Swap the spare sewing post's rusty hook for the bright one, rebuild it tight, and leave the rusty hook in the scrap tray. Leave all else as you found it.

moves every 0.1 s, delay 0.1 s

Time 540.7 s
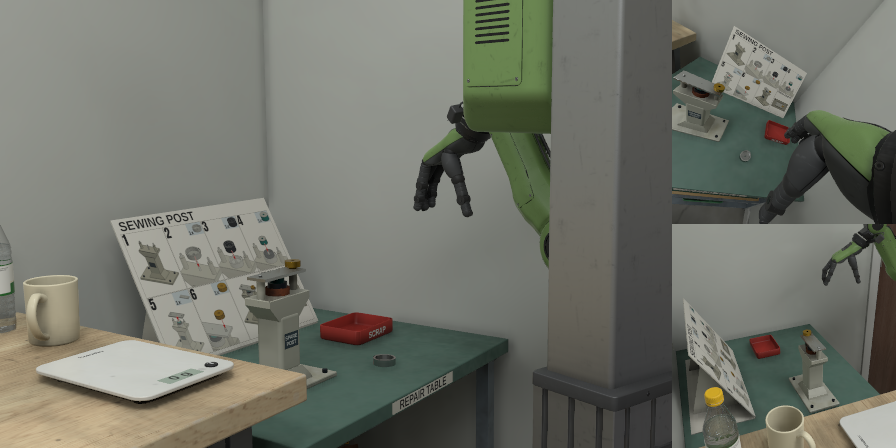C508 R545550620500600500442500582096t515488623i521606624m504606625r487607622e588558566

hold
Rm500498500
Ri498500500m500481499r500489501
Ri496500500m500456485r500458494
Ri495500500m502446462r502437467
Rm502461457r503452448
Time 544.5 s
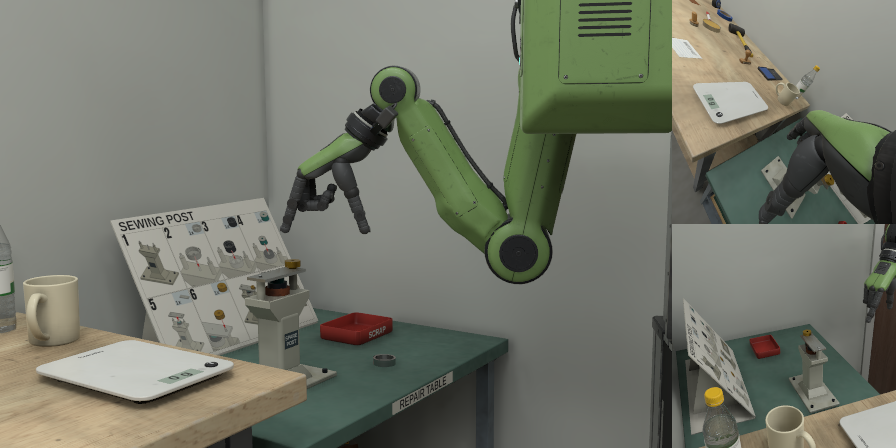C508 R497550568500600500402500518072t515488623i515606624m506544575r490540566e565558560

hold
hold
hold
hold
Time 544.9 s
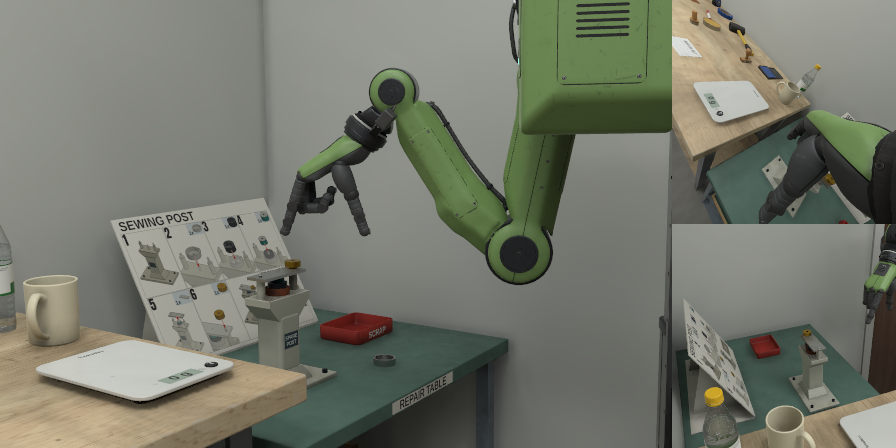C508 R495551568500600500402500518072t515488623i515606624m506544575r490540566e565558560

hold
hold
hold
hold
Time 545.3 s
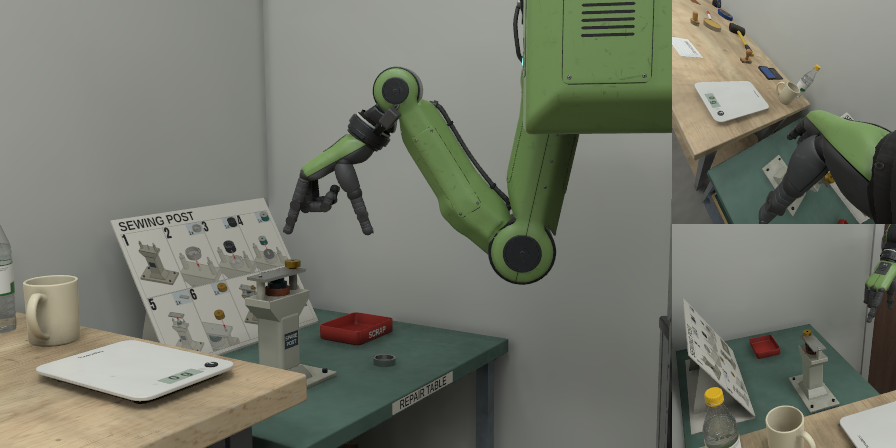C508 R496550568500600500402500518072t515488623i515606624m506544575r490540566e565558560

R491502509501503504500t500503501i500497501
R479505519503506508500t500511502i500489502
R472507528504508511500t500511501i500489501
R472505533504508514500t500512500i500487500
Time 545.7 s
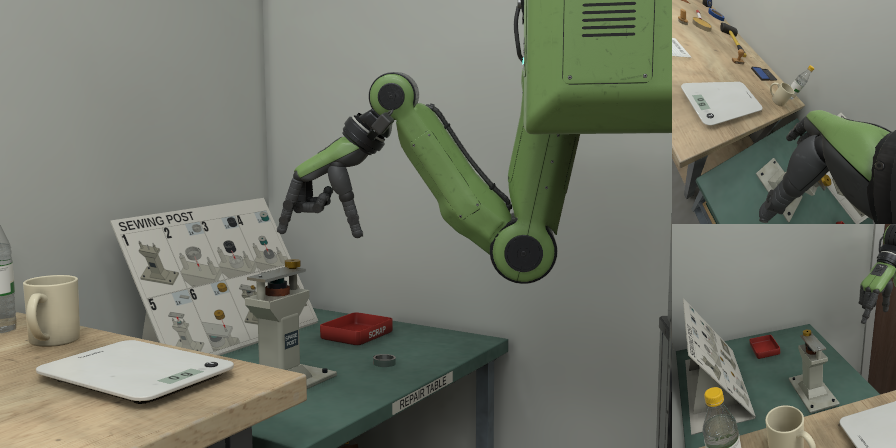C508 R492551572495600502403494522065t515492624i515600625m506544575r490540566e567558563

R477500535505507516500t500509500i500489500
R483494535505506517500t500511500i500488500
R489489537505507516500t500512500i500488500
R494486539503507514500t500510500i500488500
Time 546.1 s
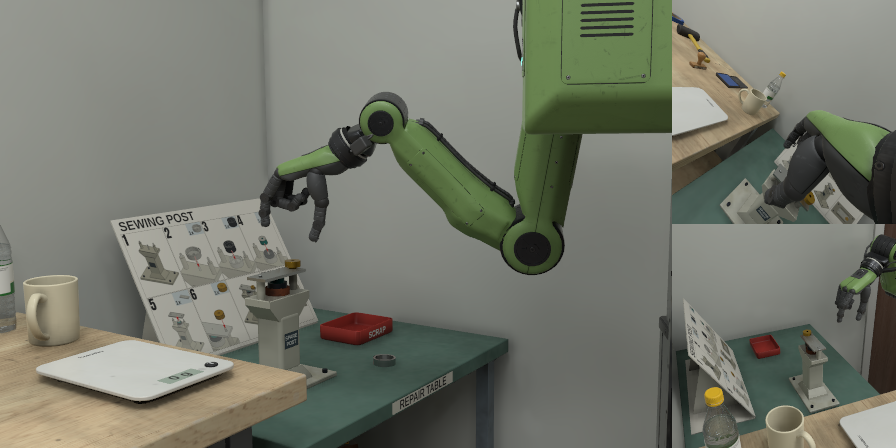C508 R482552585477597510408475530045t515505625i515586626m506544575r490540566e574556577

R497494540499511506500t500510500i500488500
R499503539496514498500t500509500i500495500
R500509534495515494500t500509500i500496500
R501513528494516493500t500502499i500494499m500500499
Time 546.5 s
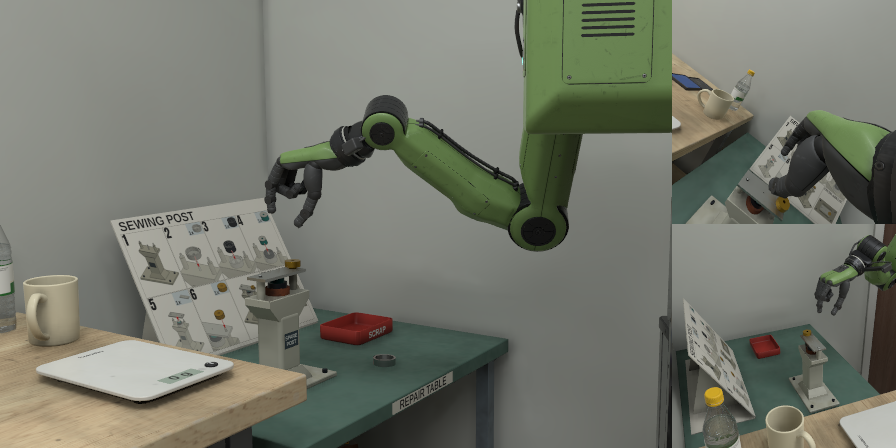C508 R479549604467593516418464545022t515520625i515570626m506544575r490540566e578550595

R502514524493516492500t500502500i500498500
R504514522493515491500t500503499i500497499
R505514520494515492500t500508499i500494499m500500498r500500498
R506514518493515492500t500501500i500501500m500500501r500501500
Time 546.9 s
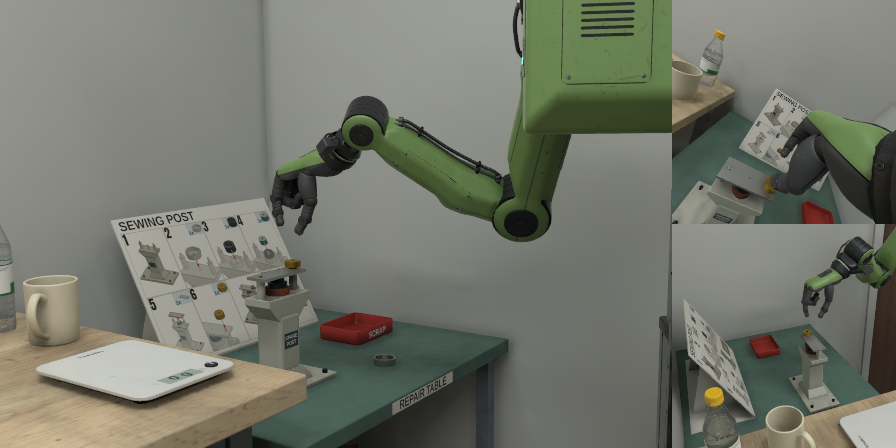C508 R480556614482598511428479566016t515524624i516567625m506544574r490540566e573548599

R506513515493515492500r500500501
R506512512494514493500i499504501r500500501
R506510509495511494500
R505506507497508495500
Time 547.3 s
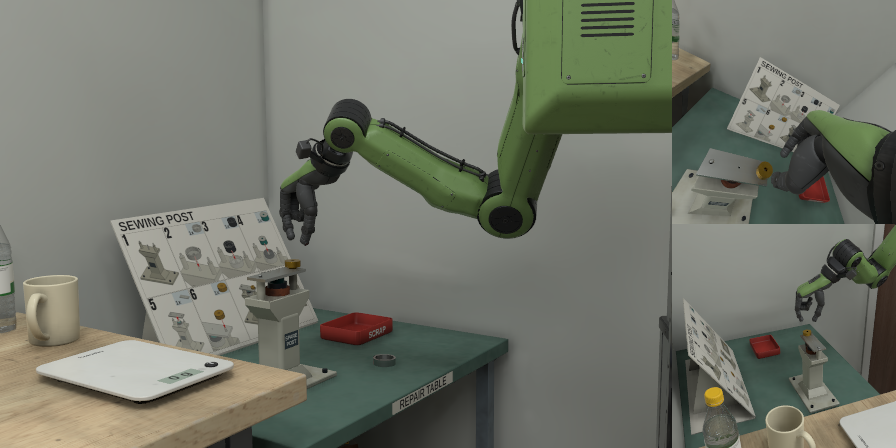C508 R484562620495600503443494582015t515526624i515567625m506544575r490540566e568547600

R503503504498505497500
R502502503499503498500
hold
hold
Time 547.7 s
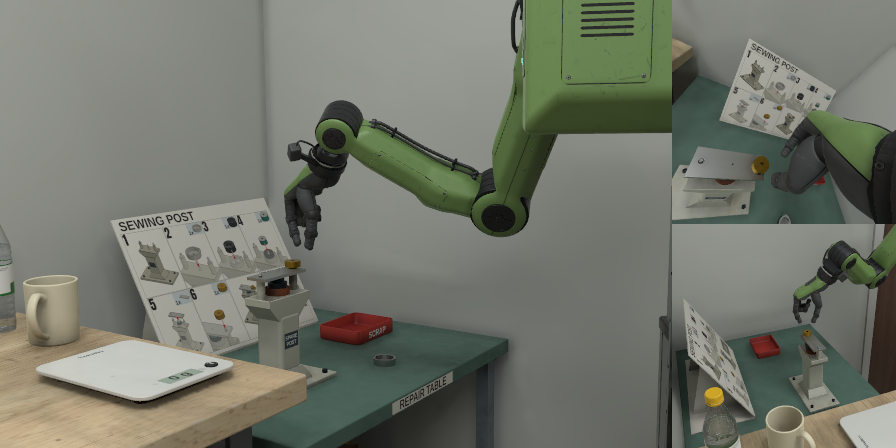C508 R485564622500600500450500587015t515526624i515568626m506544575r490540566e566546600

hold
R500509500500498500500
R500518500500497500500
R500518500500497501500
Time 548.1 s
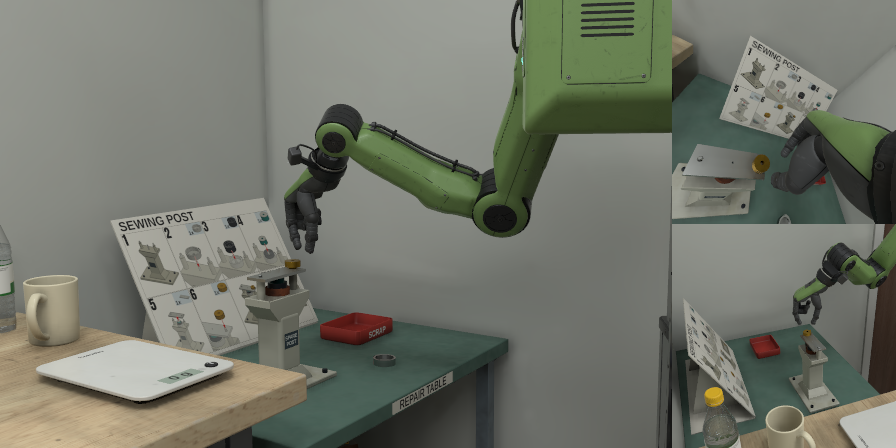C508 R485567623500600500449500586015t515526624i515568626m506544575r490540566e566546600

R501513498500497501500
R505507489500495500500
R508502482500493500500
R500500487500494500500
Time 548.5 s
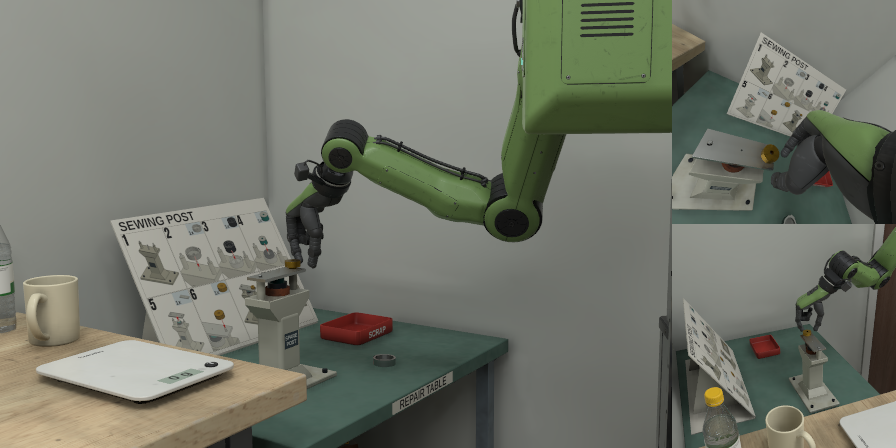C508 R487571620500600500444500583015t515526624i515568626m506544575r490540566e570548598

R490500496500496500500
R484500496500495500500
R483500491500493500500
R487500484500492500500i502495499
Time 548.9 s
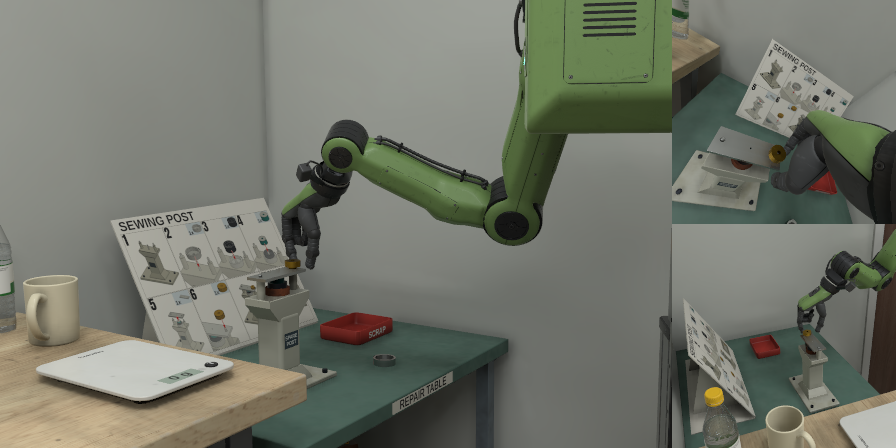C508 R484571618500600500437500578019t515526624i514574626m506544575r490540566e569549596

R493500481500493500500i502492498
R492499494i502489498
R486499509500501500500i501490498
R483500520500505501500i500497500
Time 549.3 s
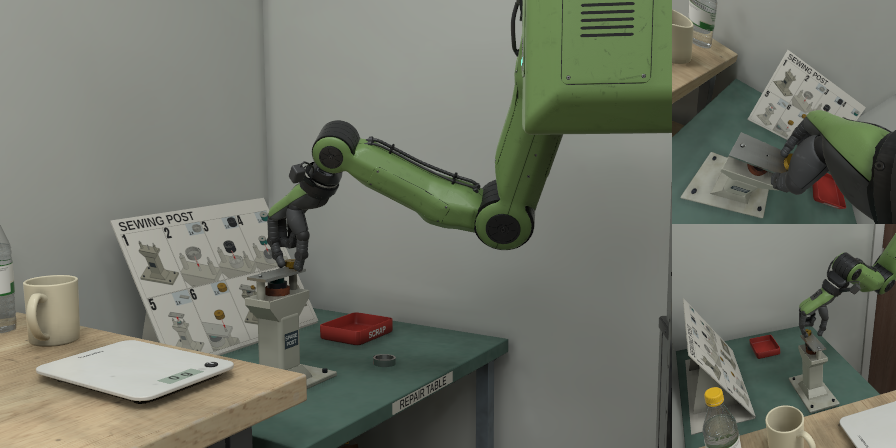C508 R479571614500600500432500573015t515525624i516567625m506544575r490540566e566550593

R486501522500506500500i499502501
R499500513500505500500
R511499503500504500500
R517499504500505500500t496504499
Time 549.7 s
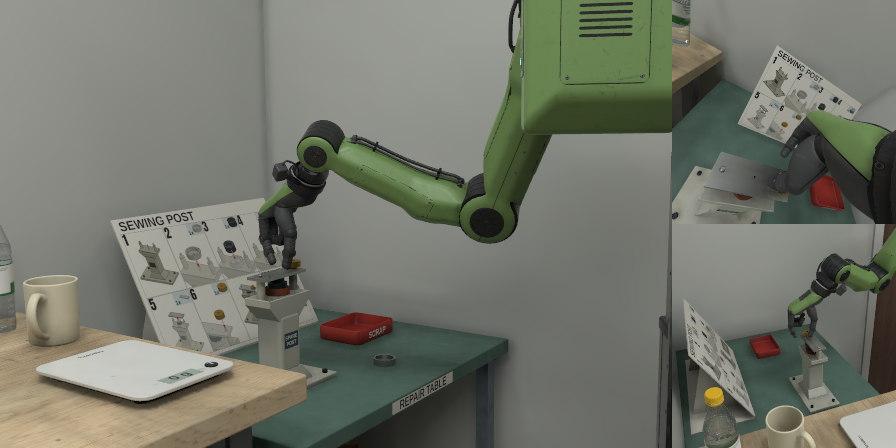C508 R475571620500600500438500578018t519523625i515568625m506544575r490540566e561548595

R516500510500507500500t493503499
R510500515500507500500t492504499
R506501516501506500500t491509499
R509501505t494513498
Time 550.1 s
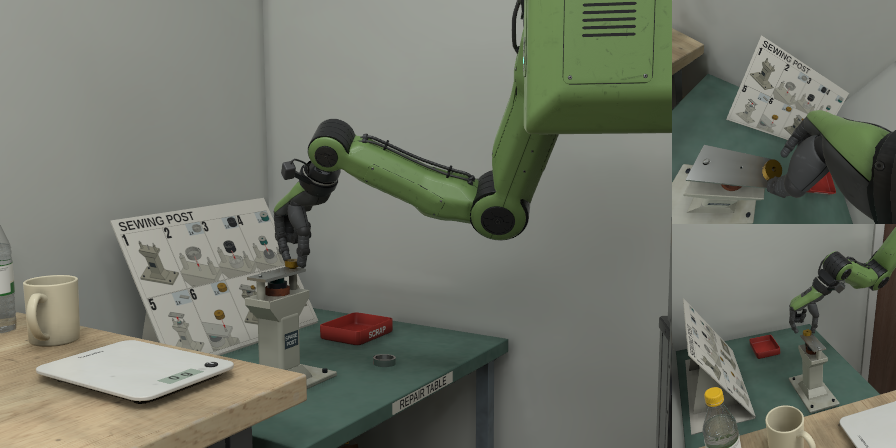C508 R481571624500600500446500584024t515517625i515568625m506544575r490540566e565547598

R514501490500500500500t498512498
R517499480500496499500t501503500
R514498478500494500500t503498501
R501500487500494500500t503496501
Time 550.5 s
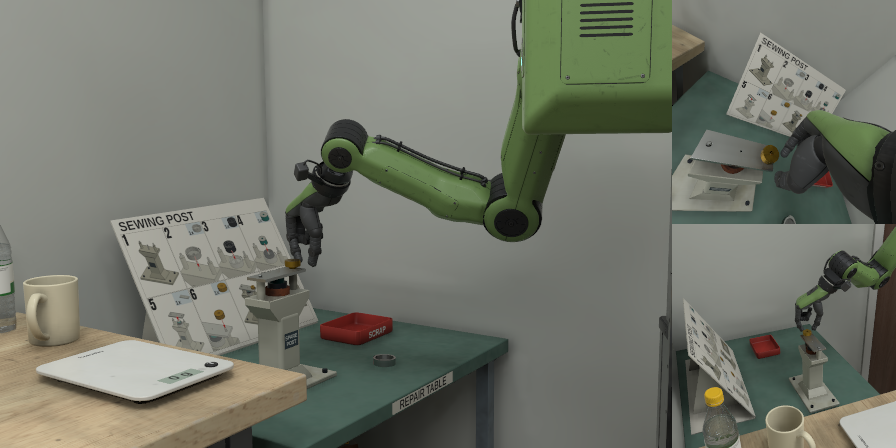C508 R487571620500600500444500583012t512529624i515568625m506544575r490540566e570548598

R489501497500496500500
R483501497499495500500
R483500490500493500500i501500500
R488499483500492500500
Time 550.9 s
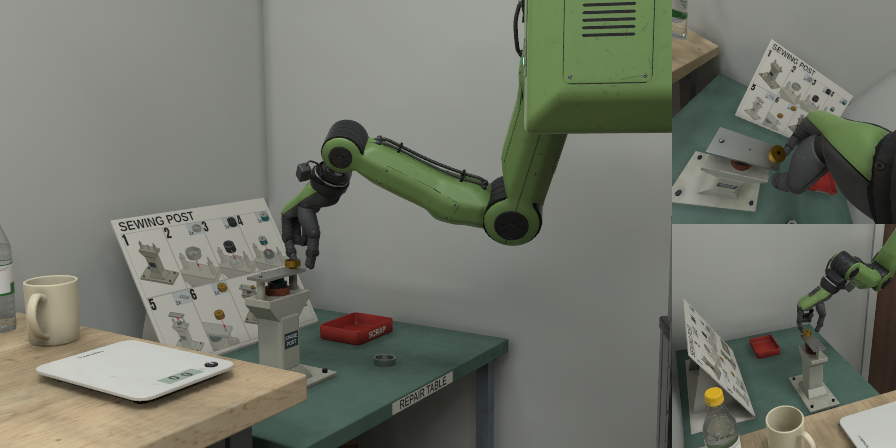C508 R484571618500600500438500578018t514526624i514573626m506544575r490540566e569549596

R493500481500492500500i502492499
R491500494500496500500i501489499
R486500510500501500500i501491498
R483499520500505500500i500498499
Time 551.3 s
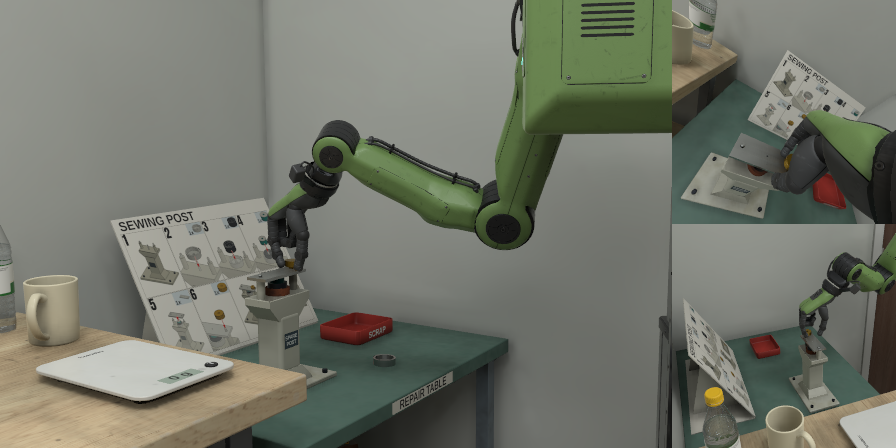C508 R479571614500600500432500573015t514525624i516567625m506544575r490540566e566550593

R487500522500506500500i499502500
R499500512500505500500
R511500503500504500500
R517500505500505500500t497505499
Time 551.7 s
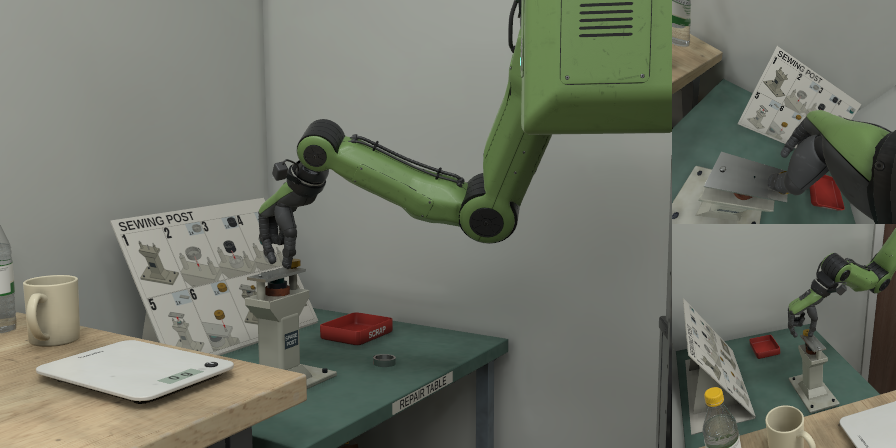C508 R475571620500600500438500578018t519523625i515567625m506544575r490540566e561548595

R516501511500507500500t494503499
R510501515500507500500t492505499
R506501516500506500500t492510498
R509501505t494513498
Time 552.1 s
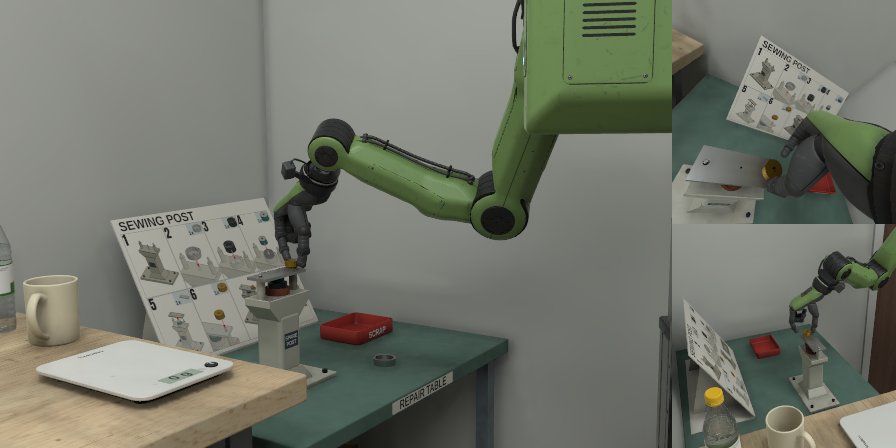C508 R481571624500600500446500584023t515517625i515568625m506544575r490540566e565547598

R513500492500500500500t498512498
R511499490t501503500
Rt503497501
Rt503496501
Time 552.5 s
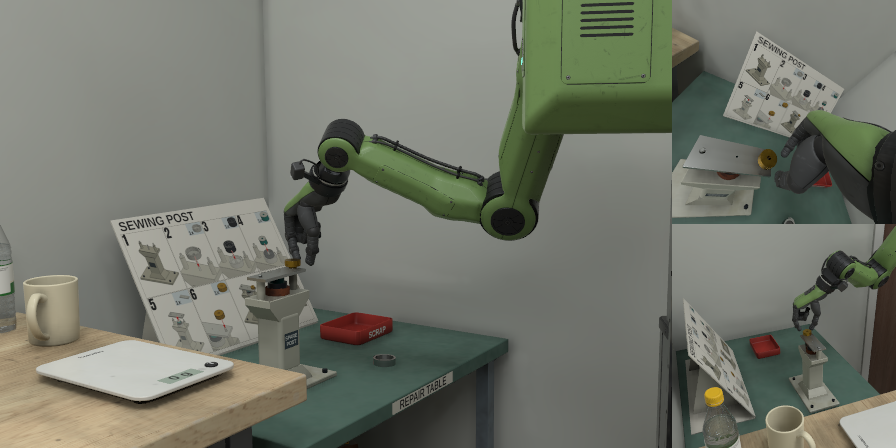C508 R485571623499600500447500585012t512529623i515568625m506544575r490540566e569547599

R500501501
R501501499
R506500489500496500500
R508499481500493500500
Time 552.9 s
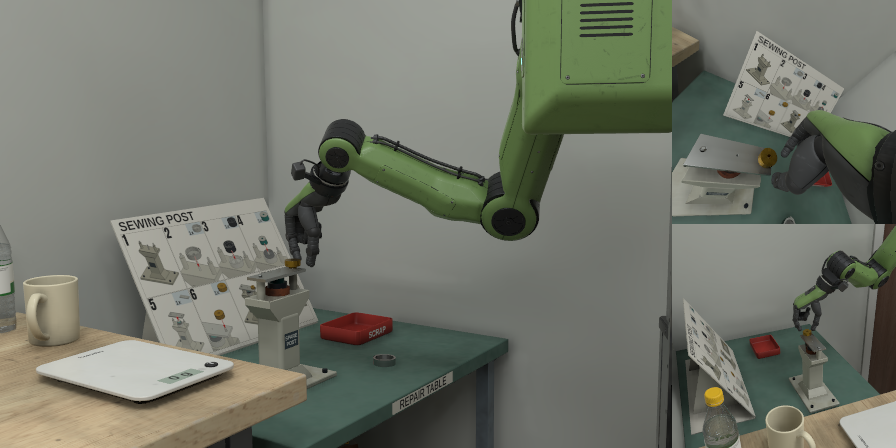C508 R485571622500600500446500584015t515526624i515568625m506544575r490540566e569547599

R500499487500494500500
R489500496500496500500
R484500496500495500500
R483500490500493500500i501499500
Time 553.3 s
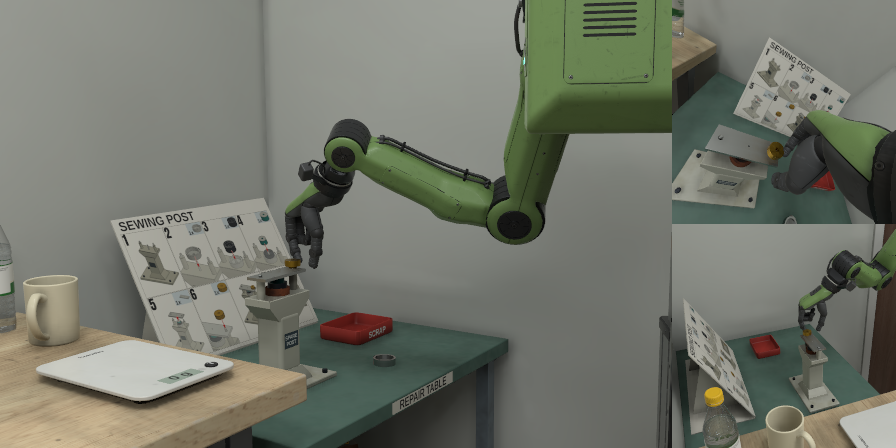C508 R485571618500600500440500580017t515526624i514571625m506544575r490540566e570549597

R487500483500492500500i501495500
R493500481500492500500i502491499
R492499494500497500500i502488499
R486500510500501500500i501490498
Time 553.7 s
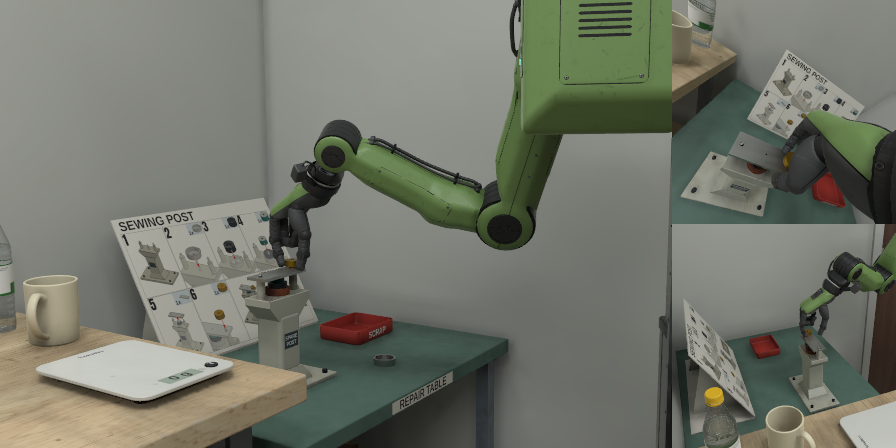C508 R480571613500600500432500573018t515526624i515574626m506544575r490540566e567550593

R483500520500504501500i500497499
R486500522500506500500i499502500
R498499513500505500500i499504501
R511499503500504500500
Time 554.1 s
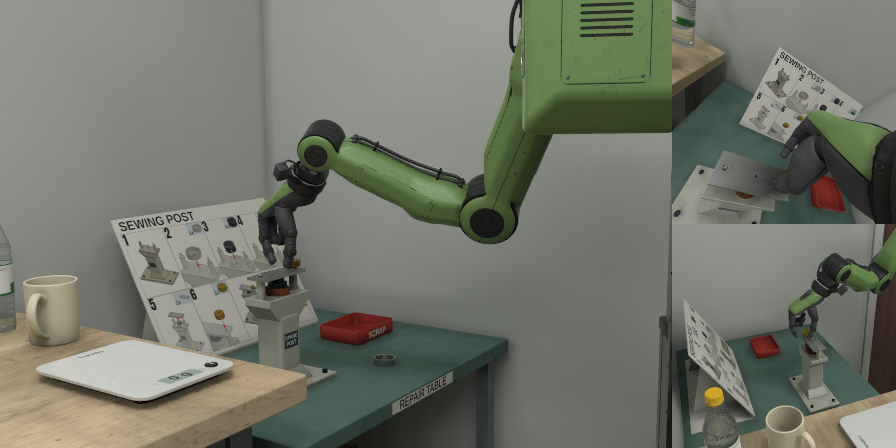C508 R474571620500600500436500577019t517521625i515566625m506544575r490540566e560548595

R517500504500505500500
R516500510500507500500t494503499
R510500515500507500500
R506501516500506500500t492509499
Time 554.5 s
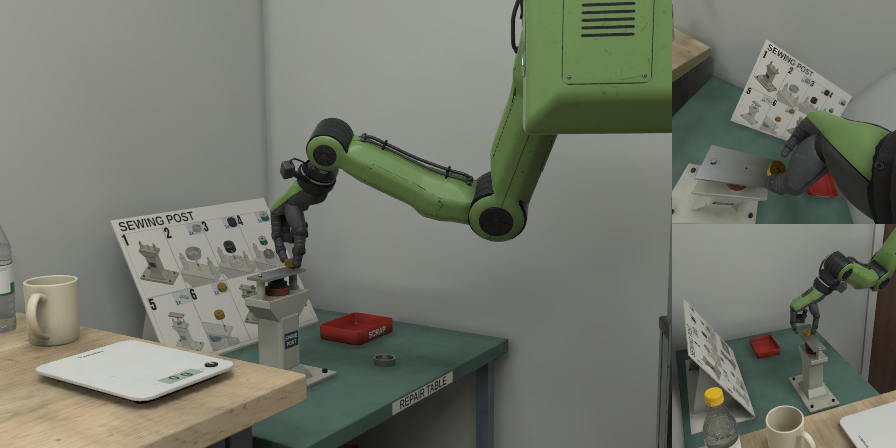C508 R480571622500600500443500582024t519517625i515568625m506544575r490540566e564547597

R508501505t494513498
R514501490500500500500t498512498
R517500480500496500500t501503500
R514499478500494500500t503497501
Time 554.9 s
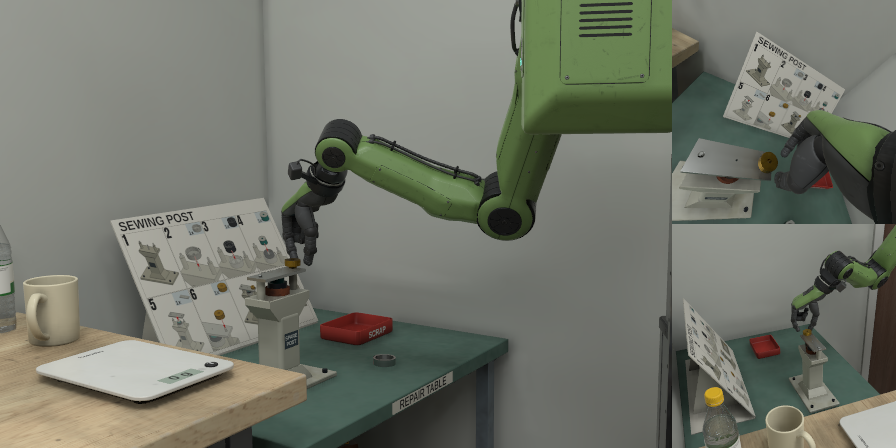C508 R485571622499600500446500584012t511530623i515568625m506544575r490540566e568547599

R502499487500494500500t503496501
R489500496500495499500t502497500
R483501497500495499500
R483500490500493501500
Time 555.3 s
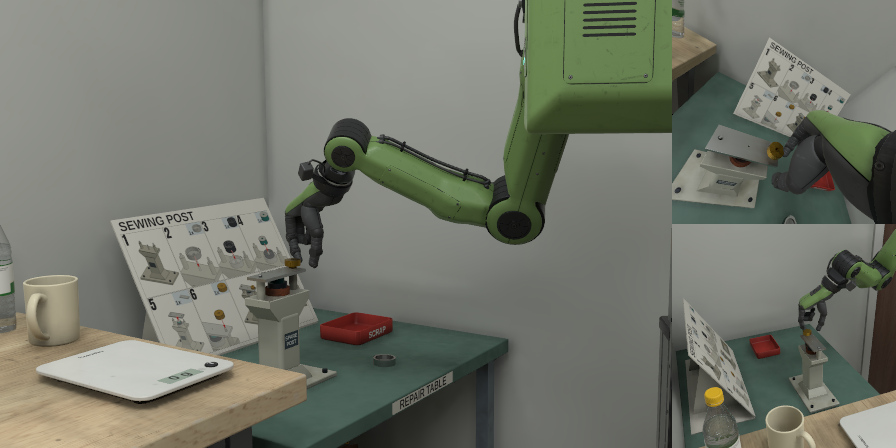C508 R485571618500600500440500580017t514526624i514571626m506544575r490540566e570549597

R488500483500492501500i501495499
R493499482500493500500i502491499
R492499494i502489498
R486500509500501500500i501490498
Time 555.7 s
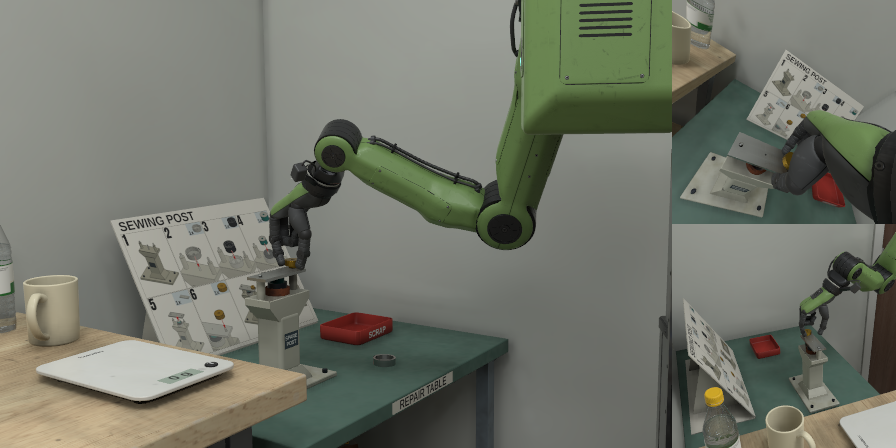C508 R480571613500600500432500573017t515525624i515570626m506544575r490540566e567550593

R483500520500504500500i500498500
R486500522500506500500i499502501
R499500512500505500500
R512500503500504500500
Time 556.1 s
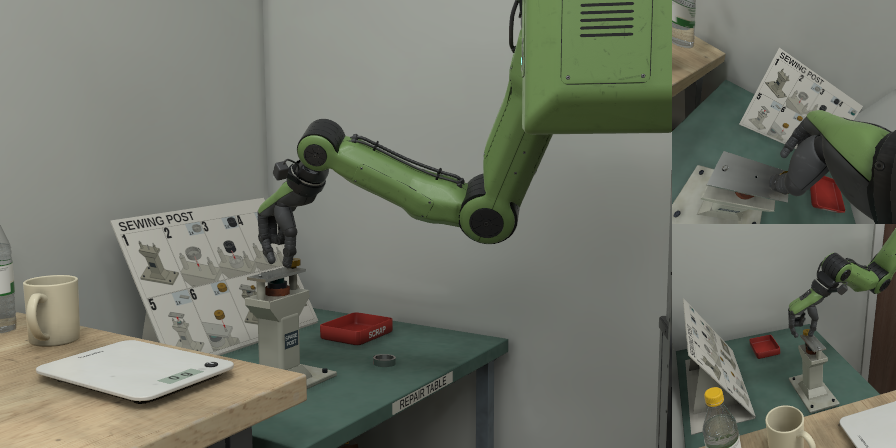C508 R474571620500600500436500577019t517522625i515567625m506544575r490540566e560548595

R517500505500505500500t497504500i500501500
R516500510500507500500t494502500
R510501515500507500500
R506502517500507500500t492509499
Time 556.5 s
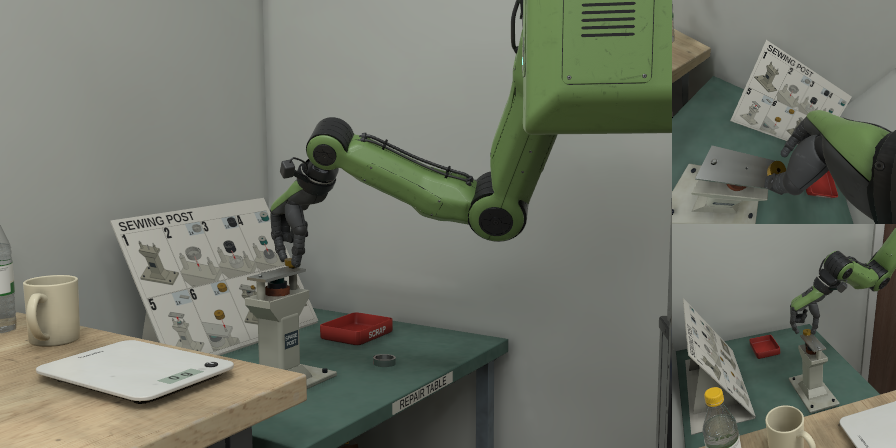C508 R480570622499600500443500582023t520518626i515568625m506544575r490540566e564547597

R509501505500503500500t494513498
R513500492t498513498
R512500490t501504499
R506499495t503498500
